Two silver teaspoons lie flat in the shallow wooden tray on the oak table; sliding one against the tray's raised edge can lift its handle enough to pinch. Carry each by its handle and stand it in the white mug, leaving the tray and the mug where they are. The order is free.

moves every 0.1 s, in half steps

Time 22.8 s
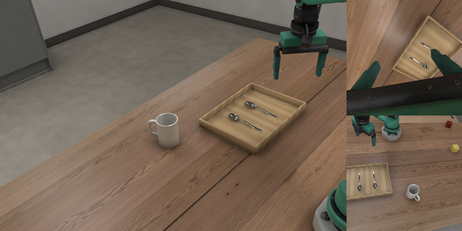C536 R579628463500600500400500500110

R500500500500500500460
R500508506500496500460
R497520515500492500460
R495546536500480500460
R491574560500464500460
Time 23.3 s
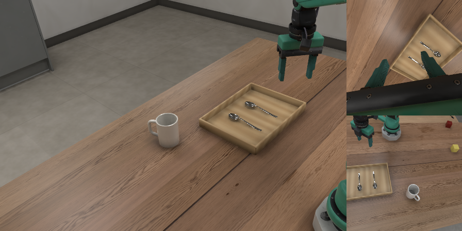C536 R578632467500600500400500493070

R489598576500452500460
R488610581500446500461
R488616581500444500500
R490620580500442500500
R490622577501442502500
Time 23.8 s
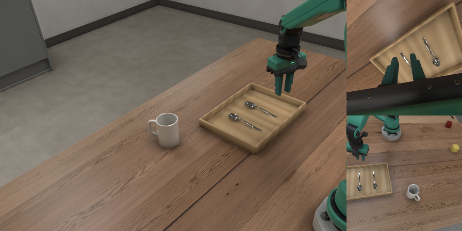C536 R576656484500600499411500455026

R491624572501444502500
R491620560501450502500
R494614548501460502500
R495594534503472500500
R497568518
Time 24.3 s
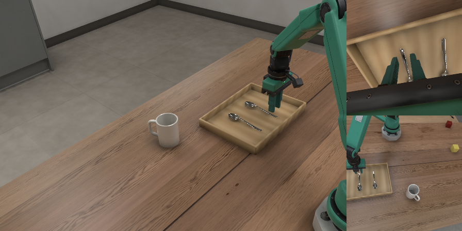C536 R575679494500600500429500430026

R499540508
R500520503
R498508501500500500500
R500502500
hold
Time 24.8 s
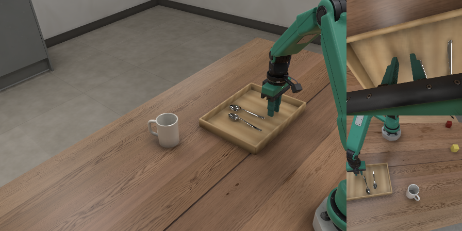C536 R575683495500600500430500429026

hold
hold
R489490499500496500500
R473484499500490500500
R443484499500480500500
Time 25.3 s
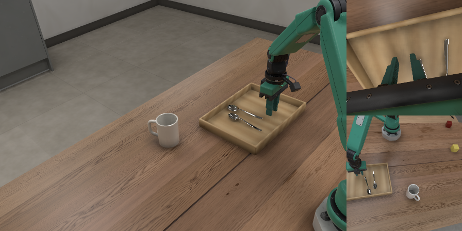C536 R572681495500600500432500427026

R425494496500474500500
R429506495500476500500
R452516497500482500500
R475514498
hold
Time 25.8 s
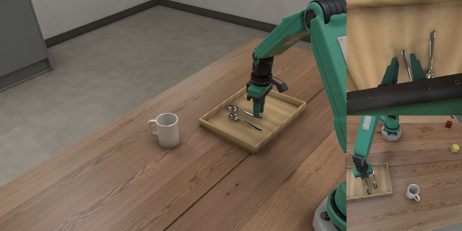C536 R561683494500600500443500418026

hold
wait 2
R501504502
R501508502
R501510502
R498512501
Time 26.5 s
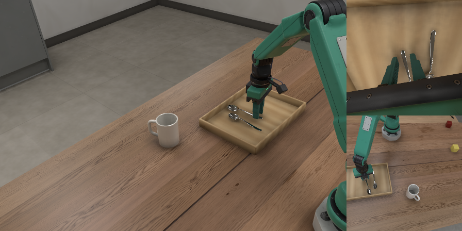C536 R561684495500600500443500418026

R498512501
R500514500
R500514500
R502516499
R500514500
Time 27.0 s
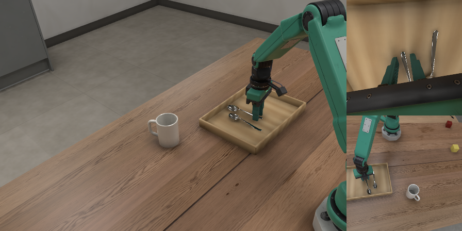C536 R561686495500600500443500418026

R500500500
hold
hold
hold
hold
hold
R500500500500500500474
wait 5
R502492499
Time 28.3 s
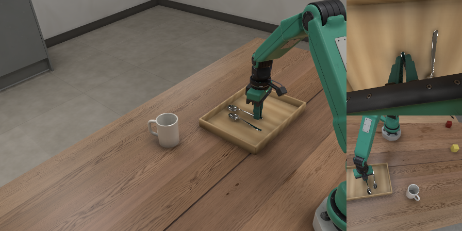C536 R561686495500600500443500418008

R503476495
R496446493504492502500
R482412489511476504500
R461398486522454504500
R445406482531436505500
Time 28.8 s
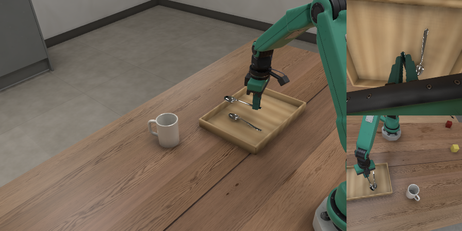C536 R557672493498600508457506410008

R432424479538422504500
R425436478544418502500
R419442477547416499500
R417444477548416498500
R414446477550416494500
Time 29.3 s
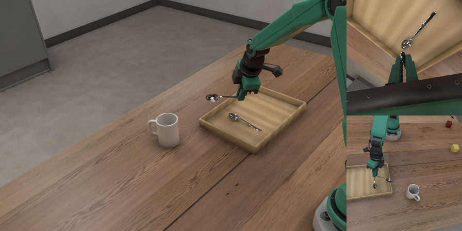C536 R541658488484592535514537408008

R412448475552418492500
R410450475553420491500
R408450474556422488500
R406450473558424487500
R404452472562426486500
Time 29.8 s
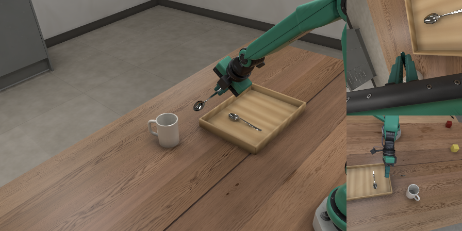C536 R523647484465576555562563452008

R401452472563428485500
R400452473568432484500
R398452474571436484500
R396454474573440484500
R394456475576444484500
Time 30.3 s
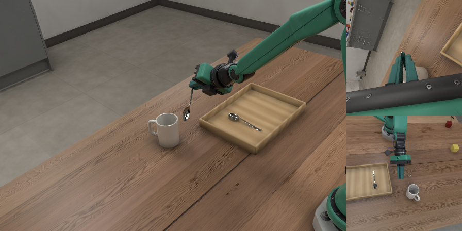C536 R502638478443550565577560520008

R391456478581448483500
R393460484581454483500
R400466491576462484500
R416476498562474489500
R437488507546484492500
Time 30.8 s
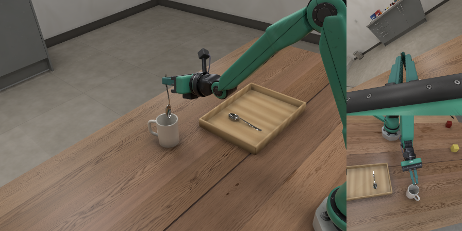C536 R481630477429522566570528566008

R458494507527490495500
R478498506514496498500
hold
hold
hold
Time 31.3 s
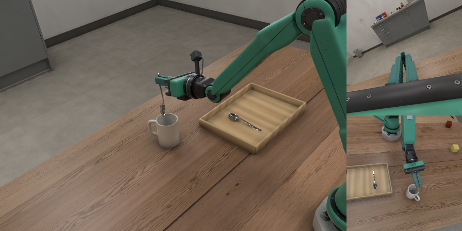C536 R477630478427517566568520570008

R500514500
R500530500
R500558500
R500580500
R500594500
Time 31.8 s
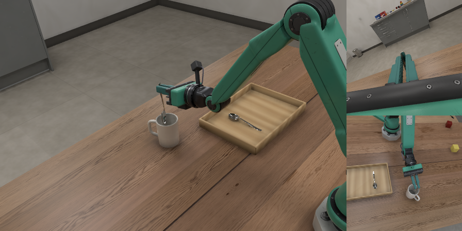C536 R477640478427517566568520570008

R500596500
R500586500
R500570500
R500550500
R500532500
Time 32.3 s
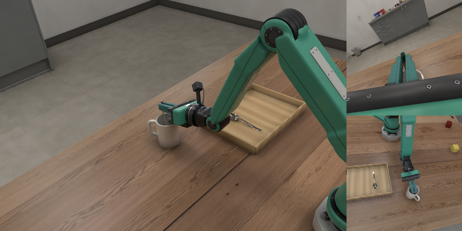C536 R477656478427517566568520570008

R500518500
hold
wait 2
R500498500500500500518
hold
hold
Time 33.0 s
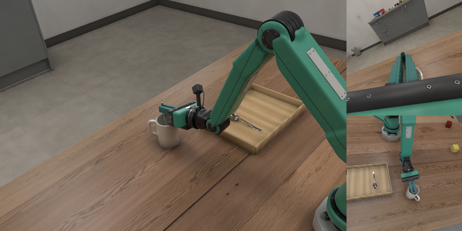C536 R477657478427517566568520570008

hold
hold
hold
R516496494500502500500
R536494490496504501500
R566496491471512506500
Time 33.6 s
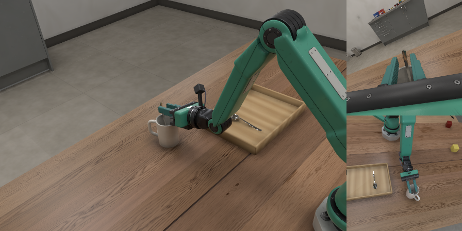C536 R479656477427517567569521570026

R588502495445522513500
R595508500426532519500
R594514501418540521500
R590518504415546524500
R589520505416552522500
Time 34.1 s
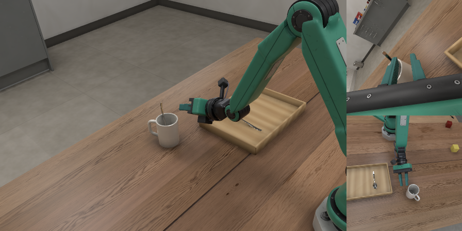C536 R498658476439542567575557533026

R586520505419556522500
R586520505423560521500
R585522506425564520500
R585522506429568519500
R585522506432572516500
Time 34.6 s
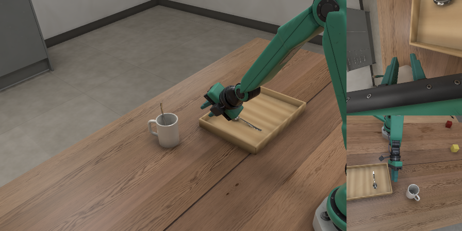C536 R516663477457570558563569464026

R583522505435574517500
R582524503438578514500
R581524504441580511500
R581526504444582509500
R579526503447584506500
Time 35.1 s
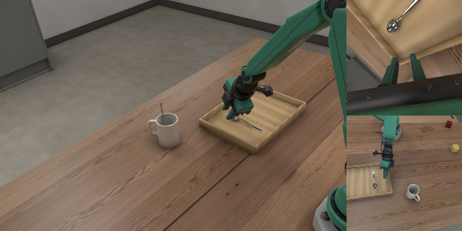C536 R532668478477589540520544413026

R576528503449586505500
R576528503452588502500
R574532502455590500500
R572534501458588497500
R564540500461582494500
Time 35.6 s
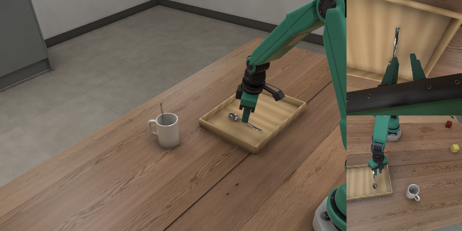C536 R548674478493599516459512409026

R557542501467572492500
R541542502476552494500
R527538501486530496500
R514526501496514498500
R506514500
